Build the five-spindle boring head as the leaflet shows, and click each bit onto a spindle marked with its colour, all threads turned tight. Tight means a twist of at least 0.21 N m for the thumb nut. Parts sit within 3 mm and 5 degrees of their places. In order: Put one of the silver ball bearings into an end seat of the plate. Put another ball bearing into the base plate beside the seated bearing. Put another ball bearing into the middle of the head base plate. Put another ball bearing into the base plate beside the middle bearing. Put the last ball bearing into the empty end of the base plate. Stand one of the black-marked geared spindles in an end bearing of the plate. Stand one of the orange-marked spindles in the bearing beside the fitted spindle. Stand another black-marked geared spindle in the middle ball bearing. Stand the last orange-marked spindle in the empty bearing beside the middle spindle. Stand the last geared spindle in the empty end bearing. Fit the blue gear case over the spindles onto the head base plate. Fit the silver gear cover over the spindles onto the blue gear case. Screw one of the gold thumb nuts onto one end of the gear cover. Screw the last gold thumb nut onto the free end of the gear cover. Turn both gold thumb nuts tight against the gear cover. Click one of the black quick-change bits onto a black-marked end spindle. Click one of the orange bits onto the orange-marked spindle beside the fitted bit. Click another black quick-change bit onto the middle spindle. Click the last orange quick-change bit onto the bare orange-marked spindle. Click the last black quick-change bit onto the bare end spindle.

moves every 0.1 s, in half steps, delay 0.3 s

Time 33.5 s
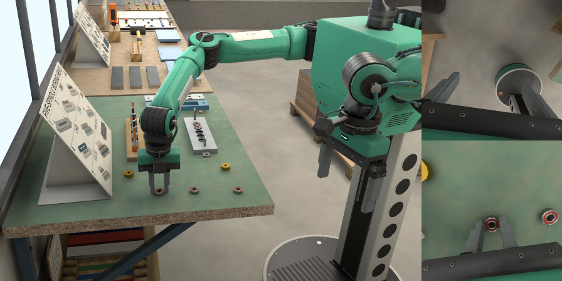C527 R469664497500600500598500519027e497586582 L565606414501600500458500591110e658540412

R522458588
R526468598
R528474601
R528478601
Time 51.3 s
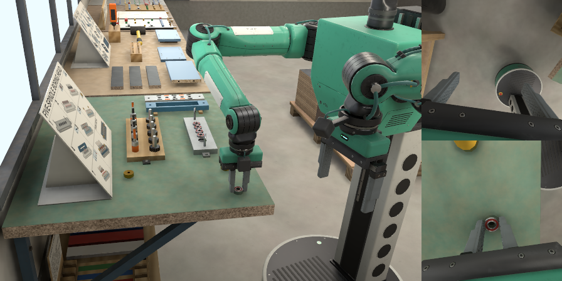C527 R525664502500600500598500519026e496580586 L565606414501600500458500591110e658539412

R475448571
R467452589e486466593
R463460597e492468599
R462466598
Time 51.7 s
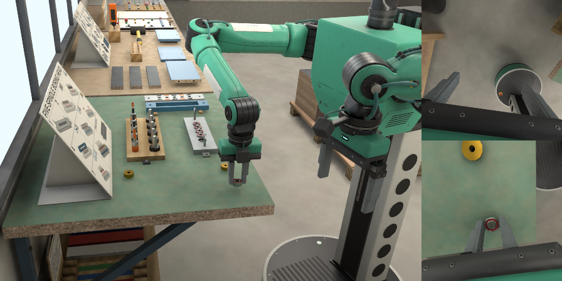C527 R523658506500600500598500519026e495576591 L565606413501600500458500591110e658539412

R462470598
R463474600
R463474600
R462476601e521492607
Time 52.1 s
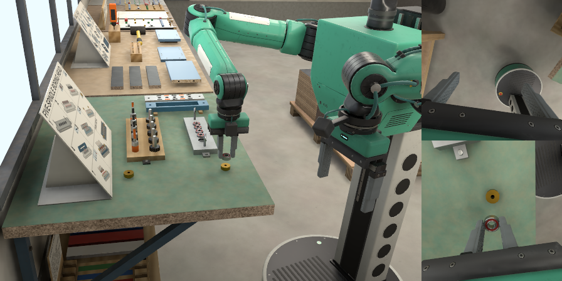C527 R515649526500600500598500519026e493569614 L565606414501600500458500591110e658540412

R462480601e528492606
R462492601
R463506597
R471528579
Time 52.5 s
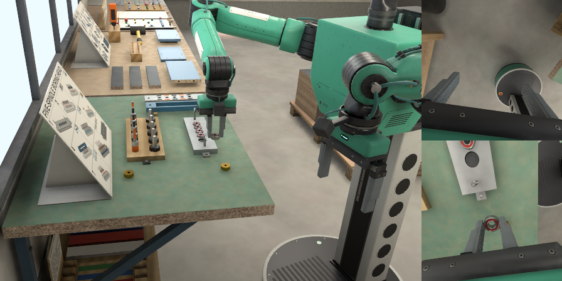C527 R507643548500600500598500519026e497568638 L565606414501600500458500591110e658540412

R483548556
R490550528
R497538508
R501520501
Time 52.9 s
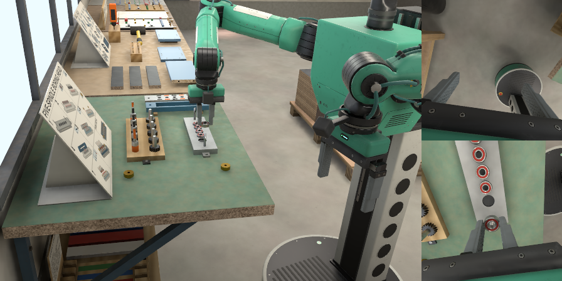C527 R499645569500600500598500519026e504571659 L565606414501600500458500591110e658540412

Re497496494
hold
hold
hold
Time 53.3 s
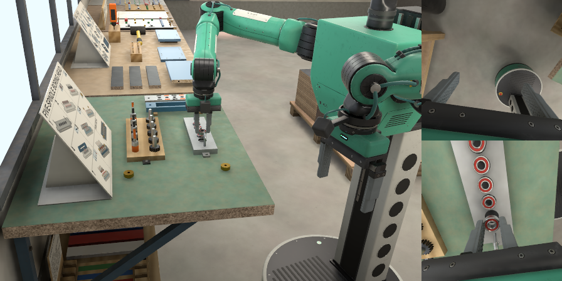C527 R498654572500600500598500519026e505575662 L565606414501600500458500591110e658540412

hold
R501500499
hold
hold
hold
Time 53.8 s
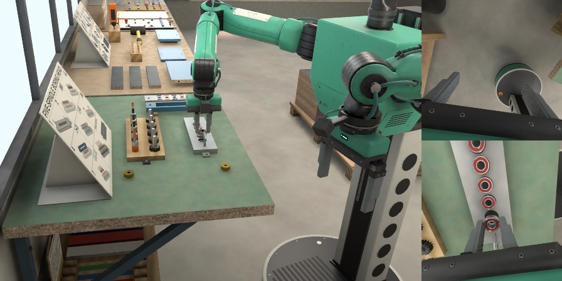C527 R498654572500600500598500519026e505574661 L565606414501600500458500591110e658540412

R501512501
R501524501
R501526501
R501520501
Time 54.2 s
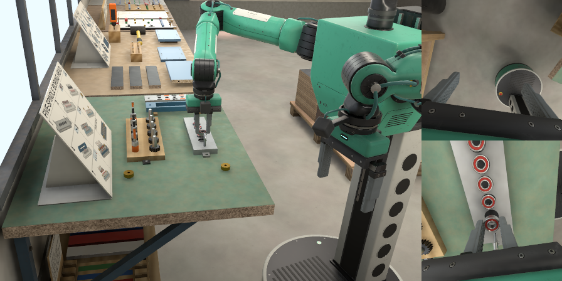C527 R498654572500600500598500519026e504574661 L565606414501600500458500591110e658540412

R501518501
R501514501
R501508501
R501504501
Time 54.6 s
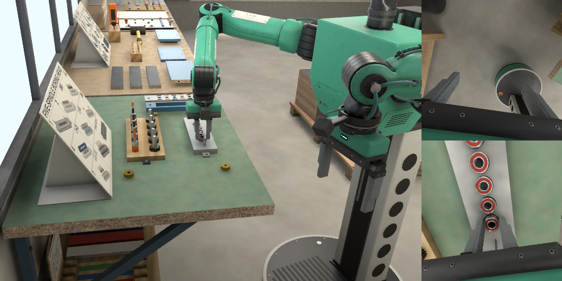C527 R498660572500600500598500519026e504576660 L565606414501600500458500591110e658540412

hold
hold
R501504501500500500515
hold
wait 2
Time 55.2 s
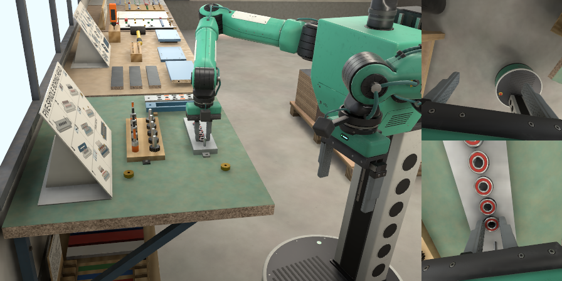C527 R498661572500600500598500519026e504577660 L565606414501600500458500591110e658540412

R505496503
R504480504
R488460511
R466450525500500500497
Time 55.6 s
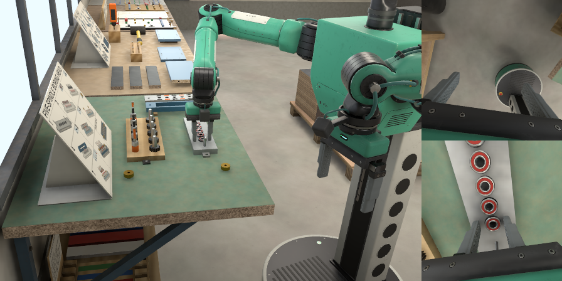C527 R497661572500600500598500519040e504577660 L565606414501600500458500591110e658540412

R447452540500500500495
R432458550e522484534
R426466555500500500497
R422472557
